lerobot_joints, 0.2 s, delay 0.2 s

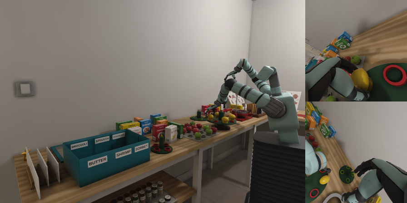R joints 137 80 -68 108 143 -124 103, 452 -199 413, 0 0 -100, 100 0 0, 55, tips 13 5 104, 18 73 105, 3 73 105. L joints 134 20 -113 82 119 -89 147, 567 -29 108, 0 0 -100, -82 -58 0, 51, tips 13 -7 105, 18 -72 105, 3 -70 105. Torso joints 154. Base. Camera 103 1594 479, 56 -82 -15, -83 -56 1
{"right_j1.pos": 136.6, "right_j2.pos": 80.3, "right_j3.pos": -67.7, "right_j4.pos": 107.6, "right_j5.pos": 143.5, "right_j6.pos": -123.6, "right_j7.pos": 102.8, "right_grip.pos": 69, "right_thumb_x.pos": 12.6, "right_thumb_y.pos": 5.1, "right_thumb_z.pos": 104.3, "right_index_x.pos": 17.7, "right_index_y.pos": 73.0, "right_index_z.pos": 105.2, "right_middle_x.pos": 3.0, "right_middle_y.pos": 72.9, "right_middle_z.pos": 105.0, "left_j1.pos": 133.6, "left_j2.pos": 20.3, "left_j3.pos": -113.0, "left_j4.pos": 82.3, "left_j5.pos": 118.6, "left_j6.pos": -89.4, "left_j7.pos": 147.0, "left_grip.pos": 63, "left_thumb_x.pos": 13.1, "left_thumb_y.pos": -7.3, "left_thumb_z.pos": 104.8, "left_index_x.pos": 18.0, "left_index_y.pos": -72.0, "left_index_z.pos": 105.1, "left_middle_x.pos": 3.2, "left_middle_y.pos": -70.1, "left_middle_z.pos": 105.1, "t1.pos": 154.4, "forward.pos": 0.0, "left.pos": 0.0, "turn_left.pos": 0.0}

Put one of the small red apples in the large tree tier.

{"right_j1.pos": 136.6, "right_j2.pos": 80.3, "right_j3.pos": -67.7, "right_j4.pos": 107.6, "right_j5.pos": 143.5, "right_j6.pos": -123.6, "right_j7.pos": 102.8, "right_grip.pos": 70, "right_thumb_x.pos": 12.7, "right_thumb_y.pos": 4.9, "right_thumb_z.pos": 104.3, "right_index_x.pos": 17.6, "right_index_y.pos": 73.4, "right_index_z.pos": 105.2, "right_middle_x.pos": 3.0, "right_middle_y.pos": 73.1, "right_middle_z.pos": 105.0, "left_j1.pos": 133.9, "left_j2.pos": 20.6, "left_j3.pos": -112.9, "left_j4.pos": 82.3, "left_j5.pos": 119.0, "left_j6.pos": -89.8, "left_j7.pos": 146.7, "left_grip.pos": 74, "left_thumb_x.pos": 13.1, "left_thumb_y.pos": -2.8, "left_thumb_z.pos": 104.8, "left_index_x.pos": 18.0, "left_index_y.pos": -75.0, "left_index_z.pos": 105.1, "left_middle_x.pos": 3.2, "left_middle_y.pos": -76.1, "left_middle_z.pos": 105.1, "t1.pos": 154.4, "forward.pos": -0.1, "left.pos": -0.2, "turn_left.pos": 0.0}
